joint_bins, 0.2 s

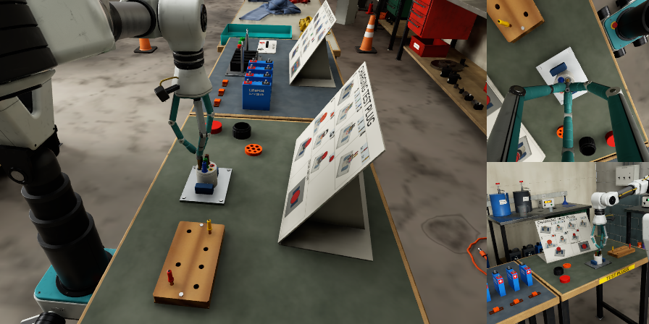R joints 117 32 -102 125 106 -80 -29, 461 -29 119, 0 0 -100, -49 87 0, 5, tips 0 -10 199, 8 4 199, -6 4 199. Torso joints 307. Base. Camera 626 -654 545, -7 80 -59, 100 9 0

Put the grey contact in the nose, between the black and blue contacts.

127 128 126 129 126 130 129 0 128 128 128 128 128 128 128 128 128 128 128 128 128
